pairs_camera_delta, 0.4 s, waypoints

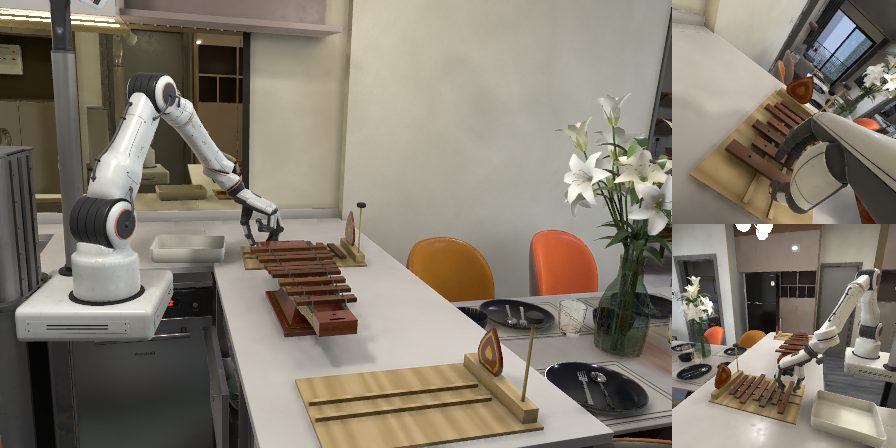R -258 57 1916, -1 97 25, 97 -5 25, 34, tips 21 39 176, 34 94 178, 9 94 178, -14 57 94, -31 56 85. Base. Camera 589, 5 -97 -24

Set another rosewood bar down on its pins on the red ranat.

position x=-5 y=+21 z=+4 rotation rx=-0.2 ry=+0.9 rz=+0.2 thumb thumb_x=+0 thumb_y=+0 thumb_z=+0 index index_x=+0 index_y=+0 index_z=+0 middle middle_x=+0 middle_y=+0 middle_z=+0 ring ring_x=+0 ring_y=+1 ring_z=+0 little little_x=+0 little_y=+0 little_z=+0 | base forward=+0 left=+0 turn_left=+0.0
